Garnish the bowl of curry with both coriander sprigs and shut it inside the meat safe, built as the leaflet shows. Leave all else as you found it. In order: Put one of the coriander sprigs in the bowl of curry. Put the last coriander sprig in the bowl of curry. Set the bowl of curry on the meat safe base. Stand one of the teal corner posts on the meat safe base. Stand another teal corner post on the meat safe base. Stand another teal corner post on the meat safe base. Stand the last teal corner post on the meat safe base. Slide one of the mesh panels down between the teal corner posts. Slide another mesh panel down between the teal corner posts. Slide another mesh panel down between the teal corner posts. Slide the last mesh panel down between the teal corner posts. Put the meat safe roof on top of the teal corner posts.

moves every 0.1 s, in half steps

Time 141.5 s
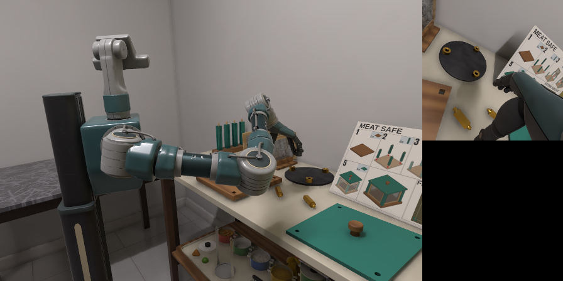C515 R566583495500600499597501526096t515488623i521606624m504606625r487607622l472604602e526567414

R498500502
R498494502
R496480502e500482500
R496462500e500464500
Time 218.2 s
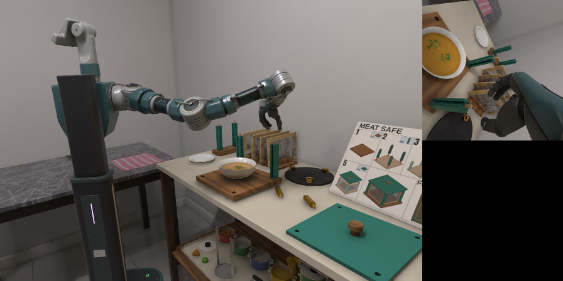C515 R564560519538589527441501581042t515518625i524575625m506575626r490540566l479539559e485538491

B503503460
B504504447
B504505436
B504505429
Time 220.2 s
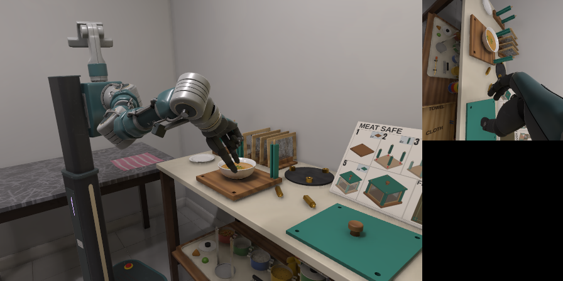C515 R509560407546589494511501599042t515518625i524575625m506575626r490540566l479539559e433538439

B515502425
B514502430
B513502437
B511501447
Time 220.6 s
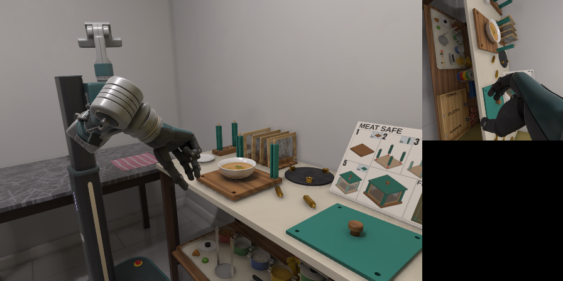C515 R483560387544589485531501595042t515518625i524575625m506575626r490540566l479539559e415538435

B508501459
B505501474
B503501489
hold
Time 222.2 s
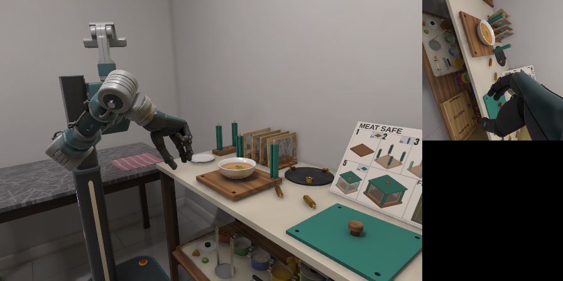C515 R480557416537591481546500589042t515518625i524575625m506575626r490540566l479539559e397553440

R526494612504506504500
R526494610504506504500
R526494610506506503500
R526496612506506503500
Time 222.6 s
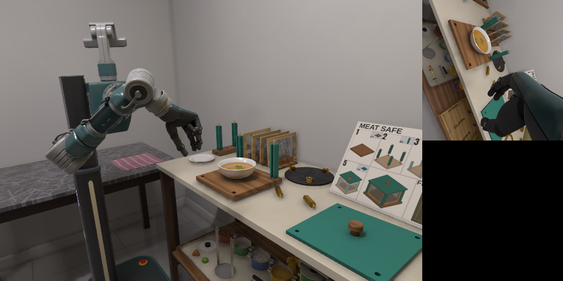C515 R485556438533593482550499587042t515518625i524575625m506575626r490540566l479539559e396556441

R526496612504506504500
R526496612504504504500
R526496610504506504500e531494491
R526498610504506504500e539492489
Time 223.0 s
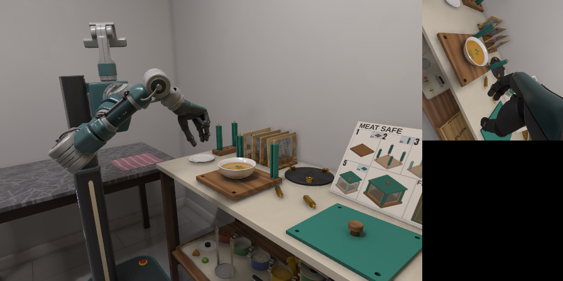C515 R490555461530594483554498584042t515518625i524575625m506575626r490540566l479539559e399555440

R526498610504506504500e545484486
R524500612504506504500e553476485
R524498612504506504500e563472484
R526498612504506504500e575468485
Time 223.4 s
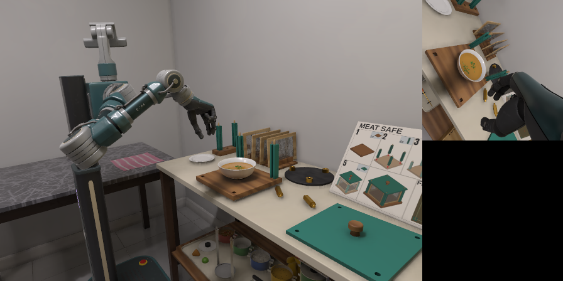C515 R495555484526595484558498582042t515518625i524575625m506575626r490540566l479539559e411550436

R526500610504506504500e583462489
R524500610504506504500e592458494
R524500610504506504500e603454503
R524500612504506504500e612450512
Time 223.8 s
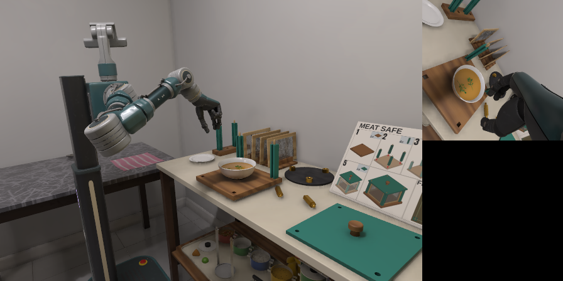C515 R501555507522596485562498579042t515518625i524575625m506575626r490540566l479539559e431540435

R524502610504506504500e615450524
R524502610505506506500
R524502610506508503500
R522502611506508503500
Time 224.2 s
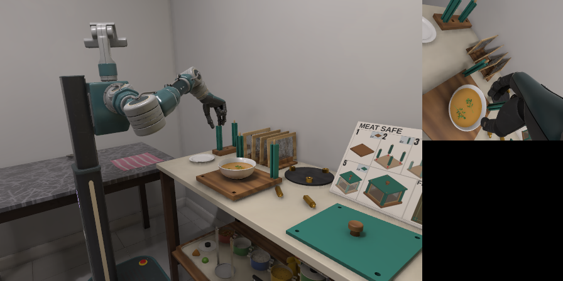C515 R506556530519597487565498576042t515518625i524575625m506575626r490540566l479539559e457529442

R522502609504506504500
R522502609504506504500
R522504609504506504500
R522504609504506504500
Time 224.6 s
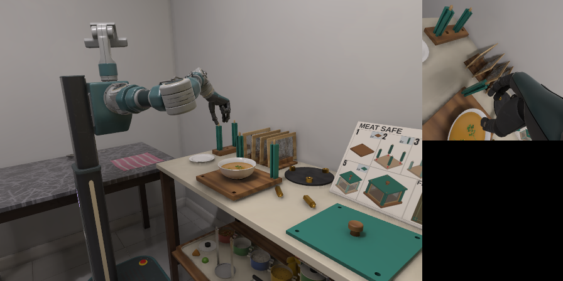C515 R512557553515598488569498572042t515518625i524575625m506575626r490540566l479539559e478518459

R522504609504506504500e571466596
R520504609504506504500e561466597
R520504609504506502500
R521504607504506502500
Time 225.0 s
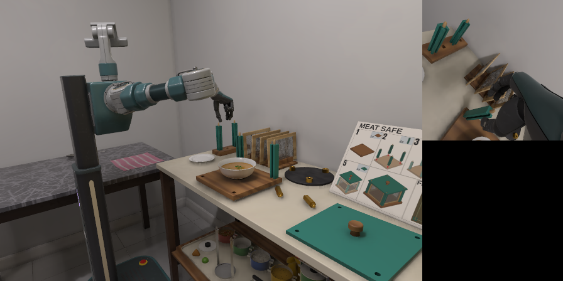C515 R517558576511599490572499569042t515518625i524575625m506575626r490540566l479539559e492511481

R521504607504506504500
R521506607504506504500
R522506609504506504500e523494602
R521506607504508504500e515492603
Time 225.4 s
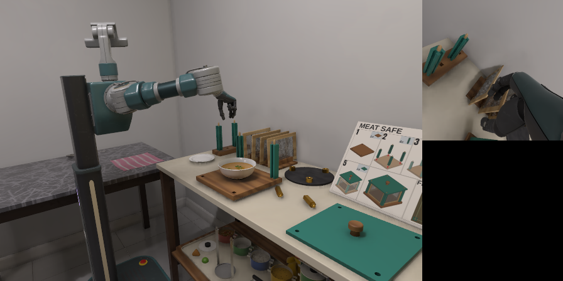C515 R522560599508599492576499566042t515518625i524575625m506575626r490540566l479539559e499510503

R521506607504508504500
R521508607504506502500
R521508607504506502500
R521508607504506502500
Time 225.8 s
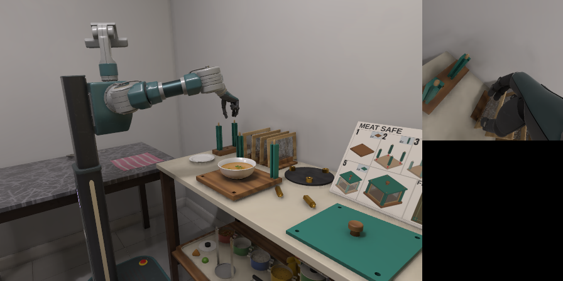C515 R527562622504600494579500562042t515518625i524575625m506575626r490540566l479539559e500510526

R521510607504506504500
R521512607504506504500e474518611
R521512605504506502500e464520614
R521510599506506501500e456524612
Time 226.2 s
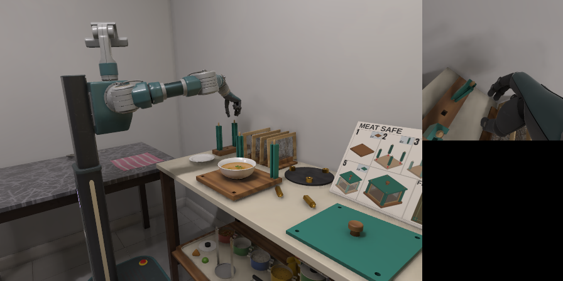C515 R532565644501600496582501558042t515518625i524575625m506575626r490540566l479539559e495514549

R518514587504506502500e445524609
R513516561
R507518534502502500500
R503512510
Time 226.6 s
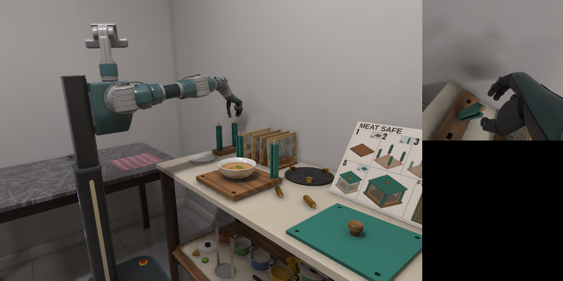C515 R535569658499600498583502556042t515518625i524575625m506575626r490540566l479539559e486518567

hold
hold
hold
hold
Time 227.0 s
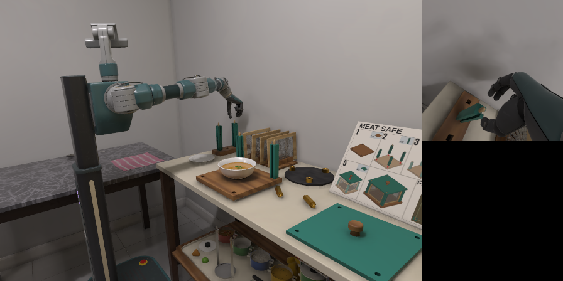C515 R536569658499600498583502555042t515518625i524575625m506575626r490540566l479539559e486519567

hold
hold
R494500499
hold
R496498498
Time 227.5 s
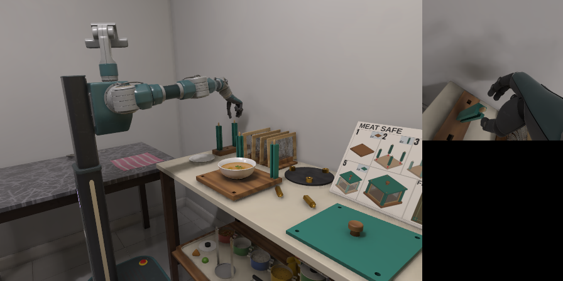C515 R535569658499600499583501555042t515518625i524575625m506575626r490540566l479539559e486519567

hold
hold
R496514498
R494532499
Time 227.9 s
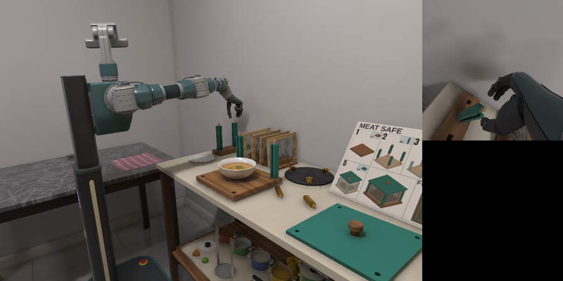C515 R535570658499600499583501555042t515518625i524575625m506575626r490540566l479539559e486519567

R494552499
R496558498
R496552498
R498538500
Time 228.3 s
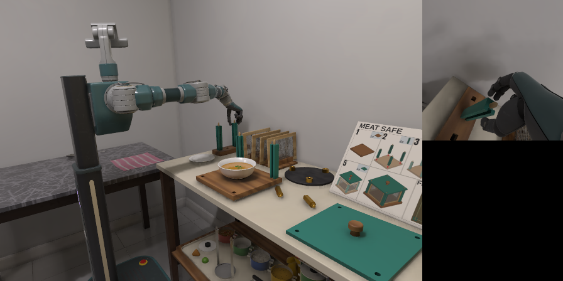C515 R535581658499600498583502555042t515518625i524575625m506575626r490540566l479539559e486525566

R496520500
hold
hold
hold
Rt500504500i500498500m500497500
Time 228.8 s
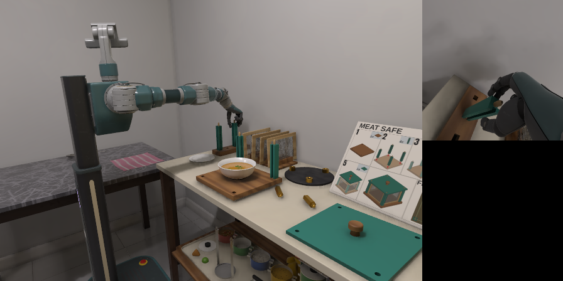C515 R535584658499600498583501555042t515518625i524575625m506575626r490540566l479539559e486526567

Rt500506500i500496500m500495500
Rt500506500i500496500m500495500
Rt500506500i500496501m500494500
Rt500505500i500496500m500494500
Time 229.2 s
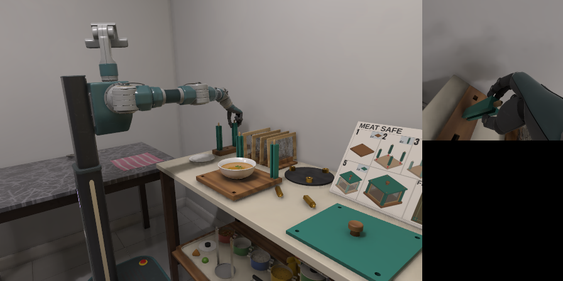C515 R535584658499600498583501555030t515525625i524571625m506569626r490540566l479539559e486526567

Rt500505500i500495500m500494500
Rt500505500i500494500m500494500
Rt500500499i500495500m500499500
Rt500500499i500494500m500500499
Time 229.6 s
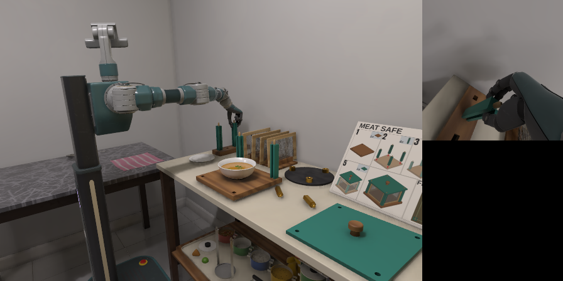C515 R535584658499600499583501555023t515527625i524565626m506565626r490540566l479539559e486526567

Rt501509498i500498499m500496498r500500499
Rt502517496i499496498m500492497r500500497l500500498
Rt502522494i499494497m500490497
R496496498t502519494i499492497r500500497l501500497
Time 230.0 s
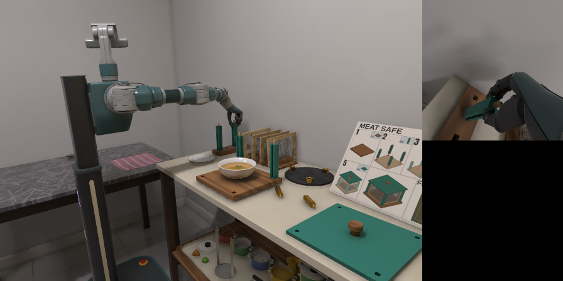C515 R535584658499600498583501555020t515530624i524565625m507565625r490540564l479539558e486526567

R496482498t501518495r500500497
R496466498m499490496l501501497
R493454493502498498500r500500497
R490450481500494498500
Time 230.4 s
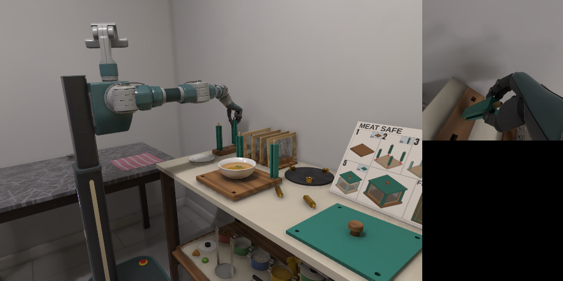C515 R535578658500600499583501556020t515530625i524565625m506564626r491540561l479540555e487524565

R482458455500484500500r499500497l500500498e537468441
R472468430500474502500
R464478409500468502500
R459480401500464500500r500501498l500501498
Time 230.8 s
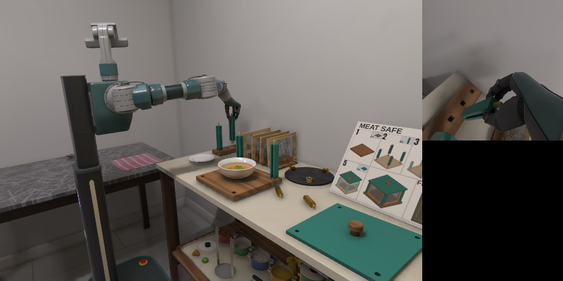C515 R530571645500600499573501568020t515530625i524565625m506564626r490540558l479540553e496518546

R457480399500462500500
R455482400500462502500e522498380
R455486400498462502500e510494385
R457488399498462500500r500502499l500501499
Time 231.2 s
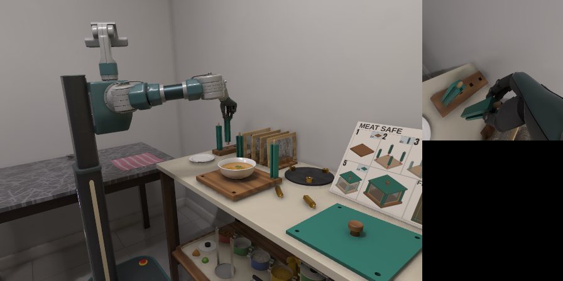C515 R521568624500600499552500585020t515530625i524565625m506564626r490541557l479541551e501516520

R457492397498462502500
R459490397500462502500
R457494397500462502500
R457496399500462500500e475510398
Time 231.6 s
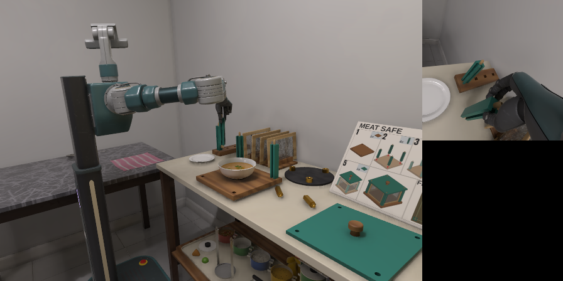C515 R513566602500600500527500596020t515530625i524565625m506564626r490542556l478542550e499519497

R457498399498460500500e469508402
R459500399498460502500e464510405
R459502399498462502500
R459504399500462502500
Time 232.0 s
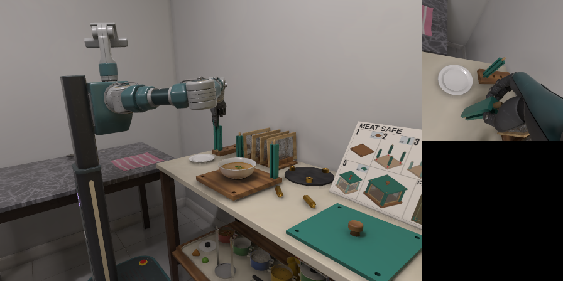C515 R505566581500600499500501600020t515530625i524565625m506564626r490542556l478542550e491521477

R457506397498462500500
R459508397498462500500
R459510399498462502500
R459512399500460502500
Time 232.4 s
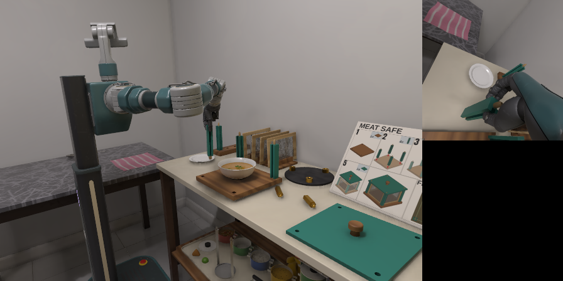C515 R496567559500600499473501596020t515530625i524565625m506564626r490542556l478542550e480523461

R459516399500462500500
R459518403498464500500
R467522421498470502500
R475524442498476502500
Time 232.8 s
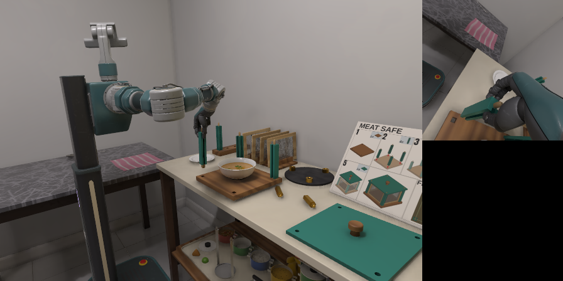C515 R488571540500600500450500586020t515530625i524565625m506564626r490542556l478542550e467524449

R485528467498486500500
R493530489
R498520500498498500500
hold
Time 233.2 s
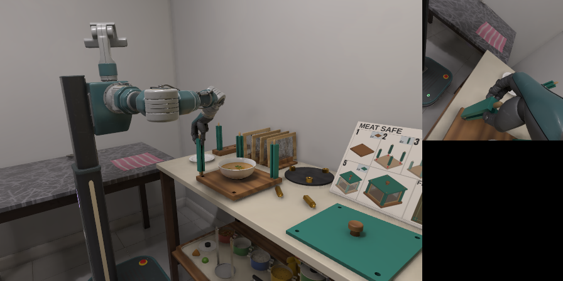C515 R486577536500600499444501583020t515530625i524565625m506564626r490542556l478542550e465524447

hold
Ri498493498m500489495r499501500
hold
R498500500
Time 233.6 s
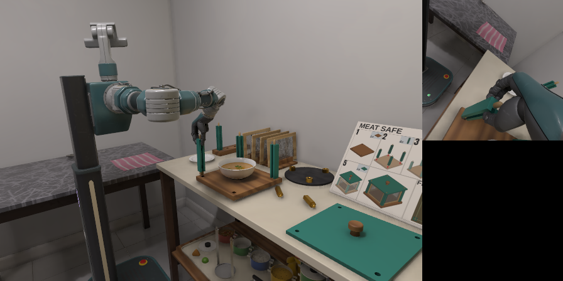C515 R487576536500600498444501583020t515530625i523565625m507564625r490543556l478542550e465524448

R498502500500498498500
R496504500499496494500
R496506500499494494500
R496508500500496496500
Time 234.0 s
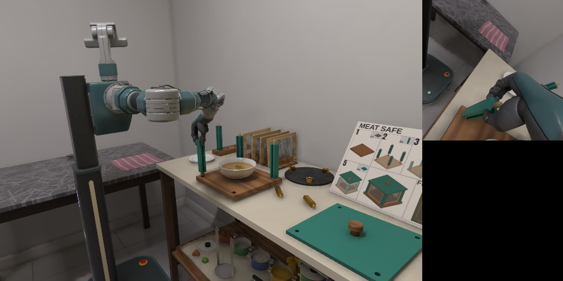C515 R487577536502600498442503581020t515530625i523565625m507564625r490543556l478542550e465524448

R496512500500498498500
R496516500
R496520500
R498522500
